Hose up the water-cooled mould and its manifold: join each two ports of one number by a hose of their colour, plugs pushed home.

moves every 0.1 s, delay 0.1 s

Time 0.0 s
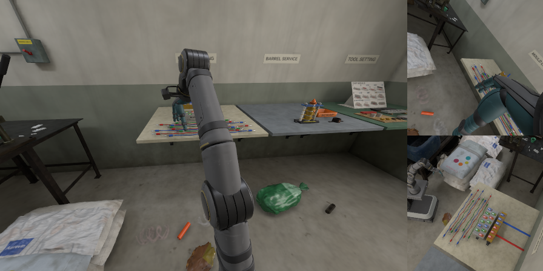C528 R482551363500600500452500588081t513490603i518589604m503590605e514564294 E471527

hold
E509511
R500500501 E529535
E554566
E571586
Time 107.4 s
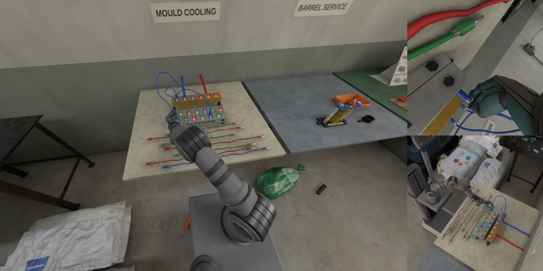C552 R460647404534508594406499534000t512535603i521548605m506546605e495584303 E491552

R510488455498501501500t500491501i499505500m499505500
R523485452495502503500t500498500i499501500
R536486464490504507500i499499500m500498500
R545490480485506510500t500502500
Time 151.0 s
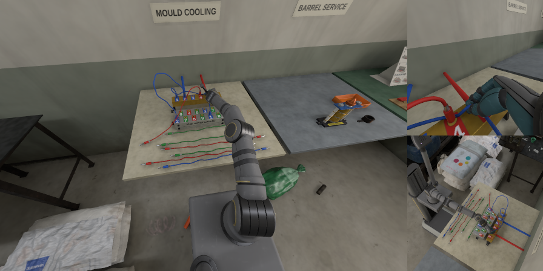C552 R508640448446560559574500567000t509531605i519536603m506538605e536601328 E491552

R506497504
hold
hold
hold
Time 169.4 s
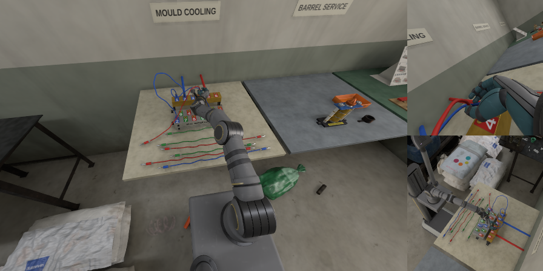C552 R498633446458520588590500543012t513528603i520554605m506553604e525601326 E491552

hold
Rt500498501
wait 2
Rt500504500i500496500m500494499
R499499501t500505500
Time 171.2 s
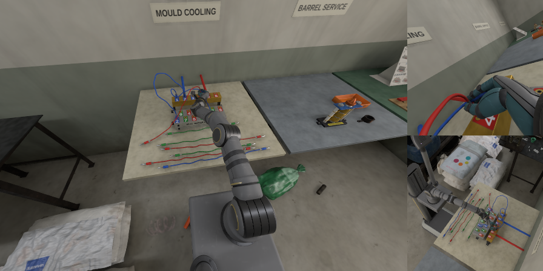C552 R498636448458519589590499543004t516532604i521547607m505550604e524605327 E491552

R499508501
Rt502536478
R499511501
R499514501
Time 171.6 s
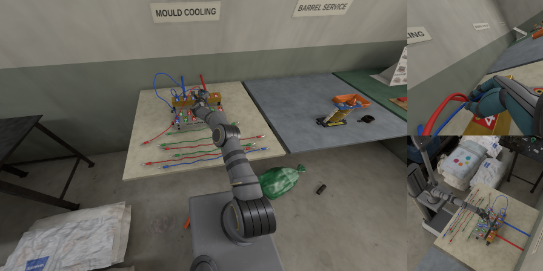C552 R498636448458519589590499543002t516533604i521546606m507549604e524605327 E491552

R499517501
R499517501
hold
hold
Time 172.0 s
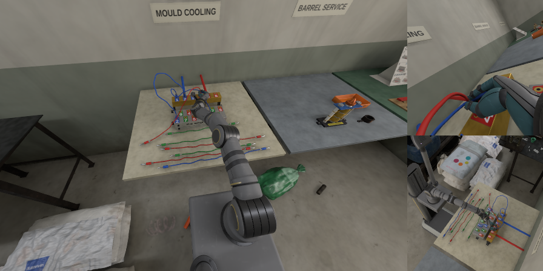C552 R498638448458518589590499543002t517533604i521546606m507549604e524606328 E491552

hold
R500516501
R500518501
R500519501
hold
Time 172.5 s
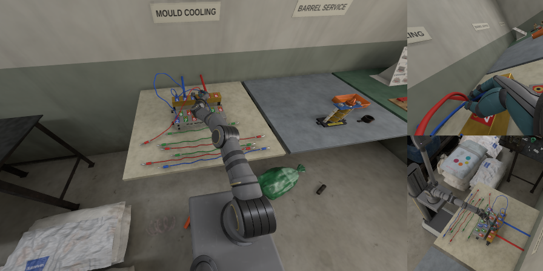C552 R498638448458518589590499543002t517533604i522546606m507549604e524607328 E491552

hold
R500513501
R500507501
R500502501
R500497501
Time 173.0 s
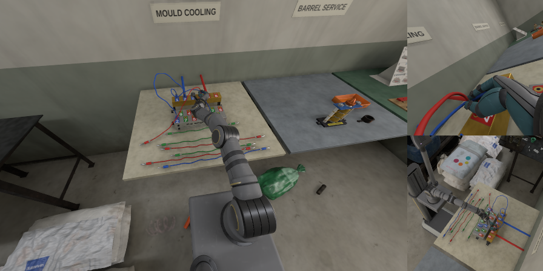C552 R498638448458518589590499543002t517533604i522546606m507549604e524607328 E491552

R499496501
R499496501
R500496501
Rt502533481i494478490m498485493
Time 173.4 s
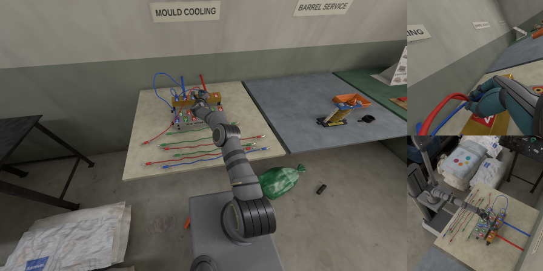C552 R498637447458520588590500543002t516533604i521546606m507549604e524604327 E491552

Rt501528486i495481492m498488495
Rt502532482i494479490m497486493
Rt503536478i493478489m496484492
Rt504538476i493477488m498484491
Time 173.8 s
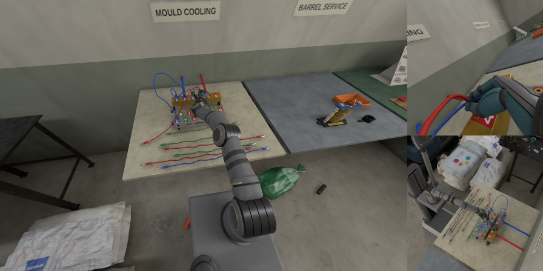C552 R498637447458520588590500543003t514532604i521545606m506549604e524604327 E491552

hold
Rt505537478i493479489
R499500501t503526487i496487494m499490495
R499501501t500506497i499502499m499500499
R499502501t499492500i500510499m500507501
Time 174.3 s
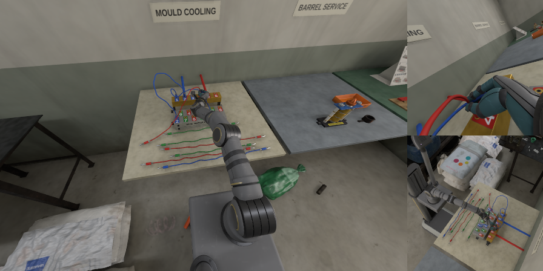C552 R498637447458520588590500543003t513532604i521545606m506549604e524604327 E491552

R501501498t499490500i500512500m500508501
R507495488t500490500i499512499m500508502
R513486475t500494500i499509499
R519473462t500499500m500503501
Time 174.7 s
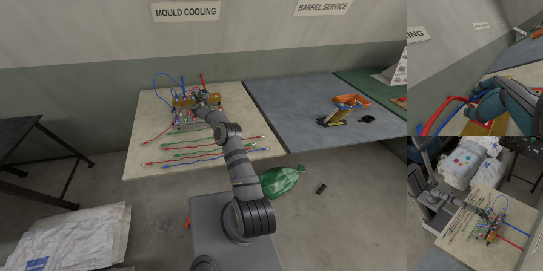C552 R499635445458520588590500543022t513522604i520557605m505557605e525602327 E491552

R519468452i499500500m501500500
R512474443i500497500m500498499
R503485436
R495496433i501497500
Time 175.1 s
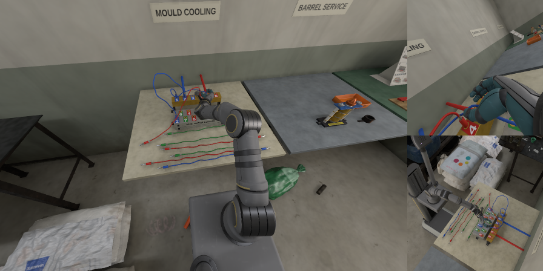C552 R505626428458519588590500543023t513522604i520558605m505558605e533580319 E491552

R492501431m500499500
R489504431
R486504434498498498500
R478505443497492495500
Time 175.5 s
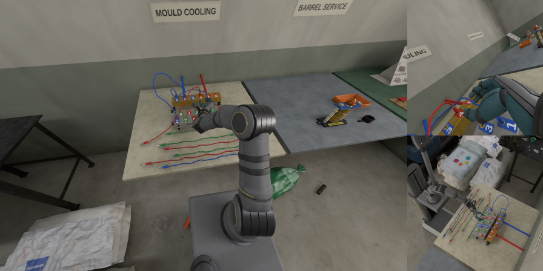C552 R502625405458519588590500543021t512522604i520556605m505556605e534567308 E491552

R471506455495486491500
R467506469494483489500
R466506479493481488500
R466505486493481487500
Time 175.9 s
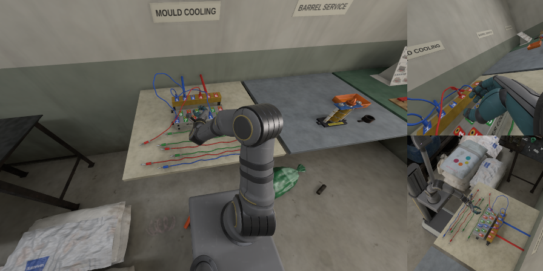C552 R493627389447529580582494557021t512522604i520556605m505556605e533560300 E491552

R466505488493480487500e502495492
R465505489494480487500
R466505489494480487500
R465505489495480487500
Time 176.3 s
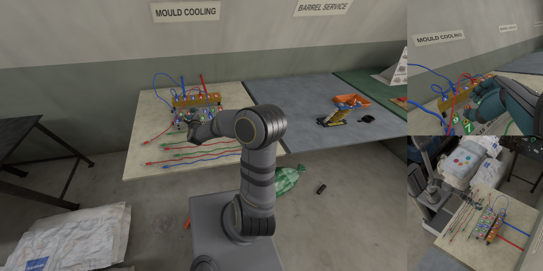C552 R481629384436543563565487575021t512522604i520556605m505556605e533558297 E491552

R465506489495480487500
R465507489495480487500
R465507490496480487500
R465508490496480487500
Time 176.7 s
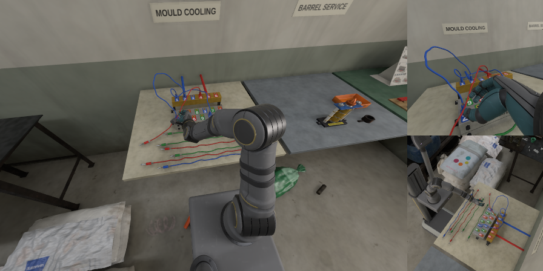C552 R468632379431557544543484589021t512522604i520556605m505556605e532558296 E491552

R465509490496480486500
R465510491497480486500
R465511491497480486500
R465512492498481486500
